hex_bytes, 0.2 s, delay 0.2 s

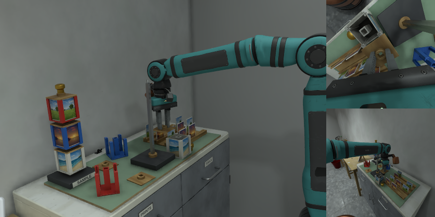R -20 393 1210, -1 100 0, -84 0 -55, 26. Camera 520, -1 26 97, 100 6 0

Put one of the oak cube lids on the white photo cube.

83B7DF81B80B80180BFFF
